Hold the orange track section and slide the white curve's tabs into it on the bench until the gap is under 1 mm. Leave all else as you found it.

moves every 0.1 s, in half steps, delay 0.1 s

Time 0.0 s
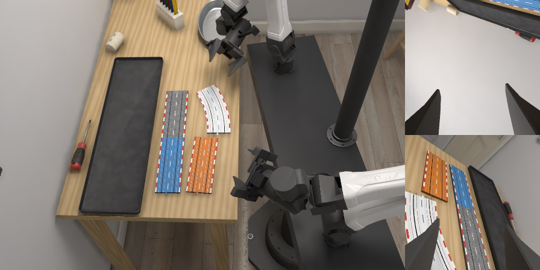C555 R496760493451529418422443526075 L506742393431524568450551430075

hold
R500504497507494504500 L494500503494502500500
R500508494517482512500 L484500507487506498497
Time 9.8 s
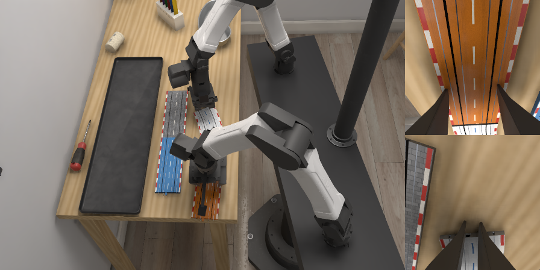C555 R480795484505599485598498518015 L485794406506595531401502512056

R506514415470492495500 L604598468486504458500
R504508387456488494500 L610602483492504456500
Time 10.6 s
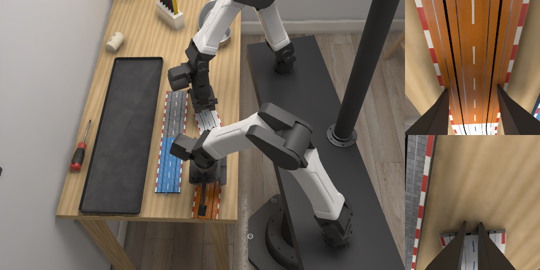C555 R480795480505598483598498519015 L486794407507594532401503513056

R503462251
L618588568
hold
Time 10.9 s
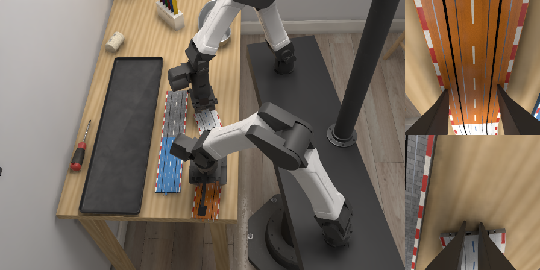C555 R480795480505598483598498519015 L486794407507594533401503514056

R503462254 L619590567
R503466271398472496500 L617590561524512453500
R502470291407476497500 L617590555523510454500
R503476312414478498500 L614586549520510454500
R500480333422482499500 L612588544516508455500
R501486363436486499500 L601580535513506461500
R501492395450492500500 L587570529508504468500
R501496428465496500500 L567554522504504475500
R503498459479498501500 L548538513501502483500
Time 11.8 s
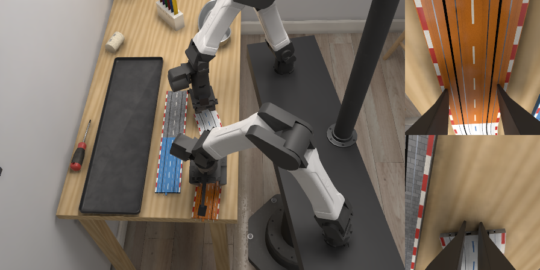C555 R480795482505599485598498519015 L485794407506594532401502513056

R503498486489500500500 L528520507497500491500
R501494507497500500500 L510502502496498498500
R496482507499502501500 L503482503499498501500
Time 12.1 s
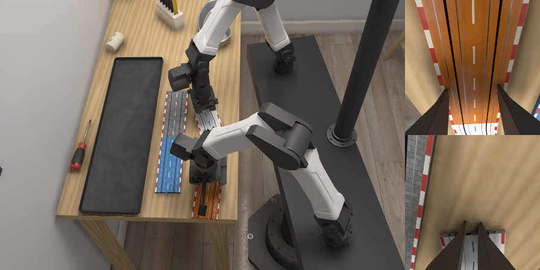C555 R480795482505599485598498519015 L485794407506595532401502512056

R492464500497502503500 L497462506501500501500
R493438498 L497432503
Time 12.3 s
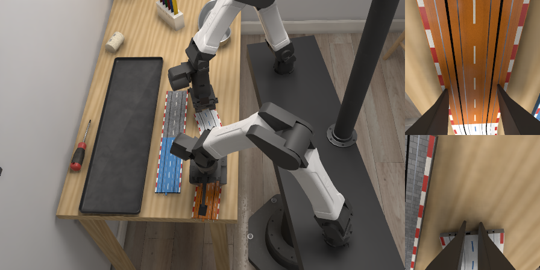C555 R480794483505599486598498519015 L485793406506595531401502512056

R497416503496502504540 L496406498503500506519
R505406509496500504540 L501394486
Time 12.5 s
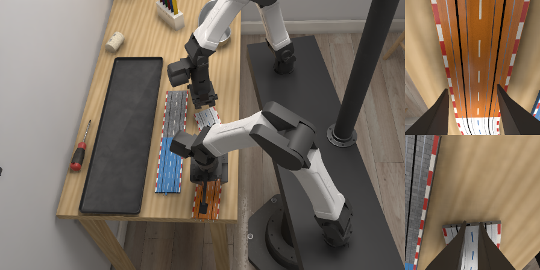C555 R480788483505599486598498519017 L486788406507595531401504512056

R515408513497500503540 L509400475
R521426516499500501526 L518422467501500501500
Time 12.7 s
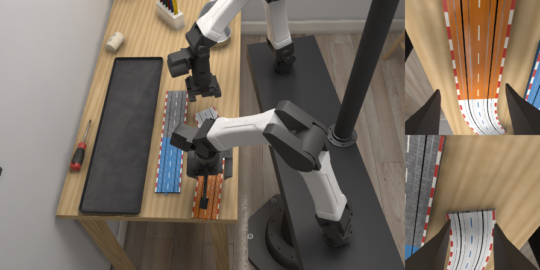C555 R481780485504599485598499518060 L487779404505595532401502512075

R521448516 L522448465500500497500
R514468512 L516468477
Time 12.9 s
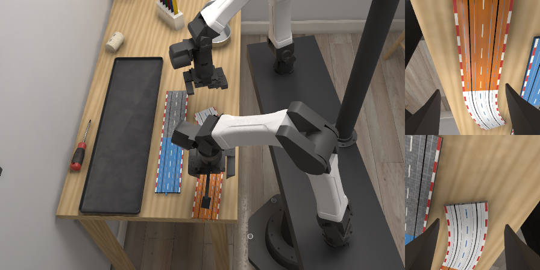C555 R484774487504599485598499518075 L489773401506595531401502512075

R506482503
L507490496
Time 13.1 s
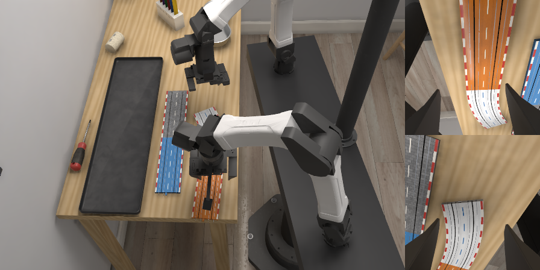C555 R485772487504599485598499518075 L490771399506595531401502512075

hold
hold
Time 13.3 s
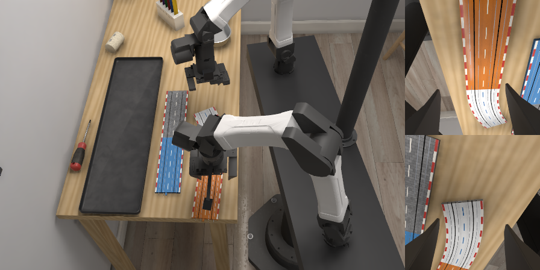C555 R485772487503599485598499518075 L490771399506595531401502512075

L506492497
hold
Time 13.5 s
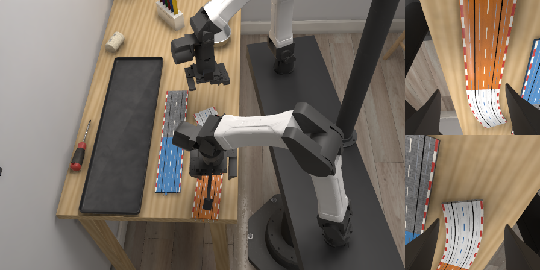C555 R485772487503599485598499518075 L490771399506595531401502512075

hold
hold
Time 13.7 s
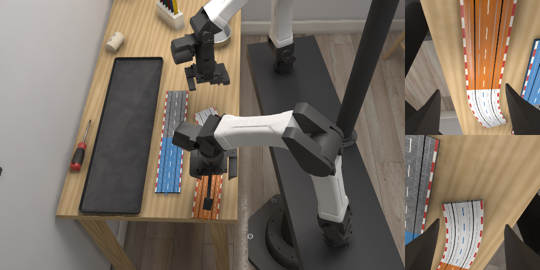C555 R485772487503599485598499518075 L490771399506595531401503512075

hold
hold
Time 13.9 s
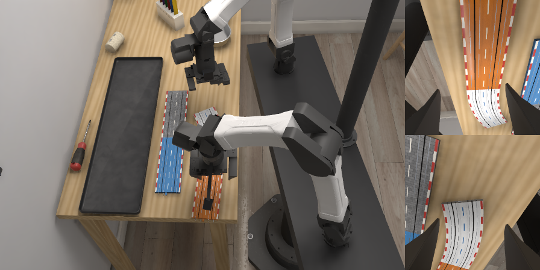C555 R485772487503599485598499518075 L490771399506595531401502512075

done
